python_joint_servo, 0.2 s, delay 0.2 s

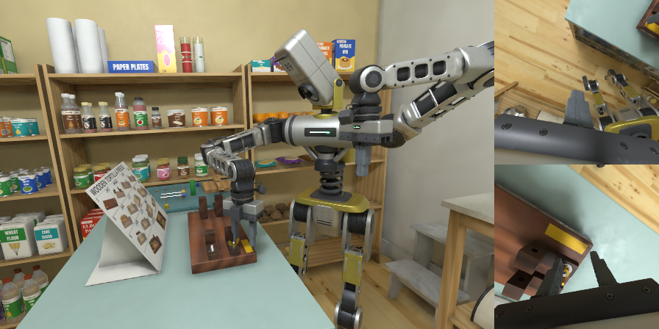R joints 77 27 -85 89 -102 88 -122, 471 -96 71, 0 0 -100, -7 100 0, 46. L joints 141 45 -125 112 -57 83 26, 380 200 287, 0 0 -100, -48 -88 0, 0. Torso joints 462. Base. Camera 1028 322 439, -80 -57 -20, -57 82 -4
right.servo_j([1.335, 0.473, -1.490, 1.555, -1.784, 1.539, -2.136])
right.gripper.move(0.046)
left.servo_j([2.463, 0.791, -2.181, 1.962, -0.995, 1.450, 0.448])
left.gripper.move(0.000)
torso.move(0.462)
base.move(0.000, 0.000, 0.000)

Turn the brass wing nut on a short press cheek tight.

right.servo_j([1.345, 0.376, -1.489, 1.414, -1.776, 1.532, -2.182])
left.servo_j([2.462, 0.791, -2.181, 1.961, -0.995, 1.450, 0.447])
